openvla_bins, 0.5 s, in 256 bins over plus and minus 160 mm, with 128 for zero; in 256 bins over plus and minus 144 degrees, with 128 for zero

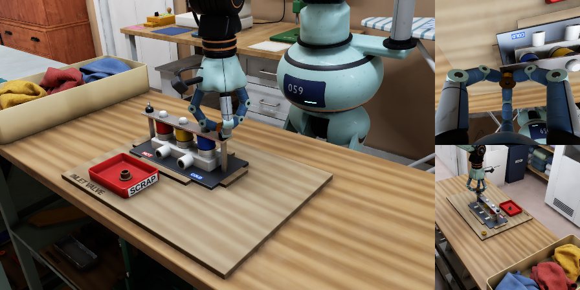R 11 -26 751, 5 89 46, -15 -45 88, 20, tips 0 -18 132, 16 9 132, -16 9 132. Base. Camera 436, -4 -88 -46

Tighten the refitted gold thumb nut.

128 127 128 129 144 136 50 128 119 131 138 133 132 117 134 133 128 128 128
